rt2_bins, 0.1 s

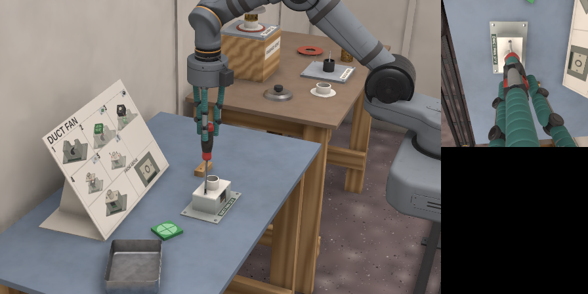R 639 -3 1061, 0 0 -100, 72 69 0, 31. Base. Camera 2 1384 1792, 35 -82 -45, -91 -40 2

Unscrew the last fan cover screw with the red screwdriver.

0 128 128 129 129 128 85 255 128 128 128
